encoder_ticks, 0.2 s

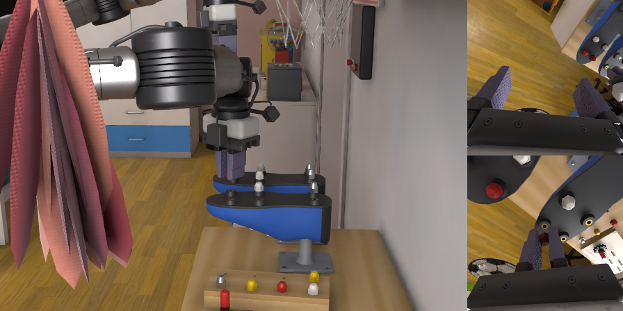R joints 95 14 -101 90 95 -80 -147, 523 10 175, 0 0 -100, 66 -75 0, 14. L joints 111 50 -96 94 104 -97 -129, 545 297 362, 5 -3 -100, 13 -99 4, 94. Torso joints 241. Camera 375 -1043 500, 14 95 -27, 99 -15 -1
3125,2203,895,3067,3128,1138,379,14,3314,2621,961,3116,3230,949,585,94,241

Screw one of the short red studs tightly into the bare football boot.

3127,2201,896,3065,3131,1140,311,0,3316,2620,962,3113,3232,946,584,94,238
